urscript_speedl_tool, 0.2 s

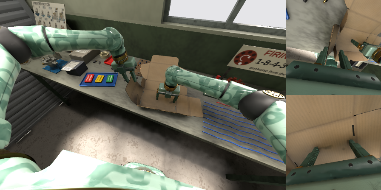R 146 495 359, 1 100 4, 97 0 -23, 96. L -66 363 397, 26 96 -5, 94 -26 -21, 36. Base. Camera 511, 0 78 62, 100 0 0

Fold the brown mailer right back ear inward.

speedl(in_tool([0.002, 0.000, -0.018, 0.00, 0.00, 0.00]), a=5) # right
rq_move(32) # right
speedl(in_tool([0.003, 0.066, -0.063, 0.22, -0.05, 0.03]), a=5) # left
rq_move(116) # left
set_base([0.000, 0.000, 0.00])
